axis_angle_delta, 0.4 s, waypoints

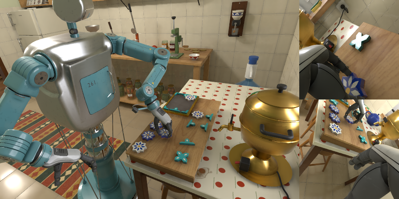R 308 -369 195, 0 0 -100, 57 82 0, 96, tips 15 -12 123, 21 106 124, 4 106 125. L 463 26 113, 0 0 -100, -99 14 0, 31, tips 15 -14 125, 15 -76 125, 6 -44 66. Base. Camera 750 -607 694, -42 77 -48, 89 45 -8

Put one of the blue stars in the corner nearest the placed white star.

right position: 0.0 0.0 0.0; thumb: 0.0 0.0 0.0; index: 0.0 0.0 0.0
left position: -1.8 10.3 2.0; rotation: 0.68 -0.23 -0.70 0.3; gripper: 1.6; thumb: 0.1 -1.7 -0.2; index: 0.2 1.7 -0.3; middle: 0.0 -0.1 -0.4
base: 0.0 0.0 0.0
